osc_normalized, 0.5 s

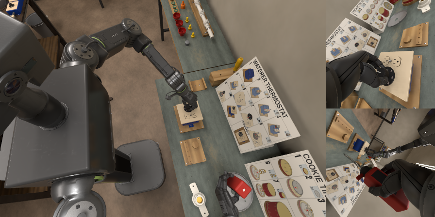R 494 -229 291, 79 56 -26, -58 82 0, 36, tips 20 12 104, 18 62 107, 3 59 107, -10 56 102, -24 83 88. L 453 163 114, 0 0 -100, -74 67 0, 22, tips 13 -21 104, 19 -55 105, 5 -56 105, -8 -34 50, -16 -29 51. Base. Camera 286 -184 953, 3 40 -92, 98 -20 -6

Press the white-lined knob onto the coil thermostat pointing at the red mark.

[-0.002, -0.001, 0.001, 0.000, 0.000, 0.000, 0.47, 0.000, 0.000, 0.000, 0.000, 0.000, 0.000, 0.000, 0.000, 0.000, 0.000, 0.000, 0.000, 0.000, 0.000, 0.000, 0.001, 0.003, -0.047, -0.004, -0.005, 0.015, 0.83, 0.000, 0.000, 0.000, 0.000, 0.000, 0.000, 0.000, 0.000, 0.000, 0.000, 0.000, 0.000, 0.000, 0.000, 0.000, 0.000, 0.000, 0.000]
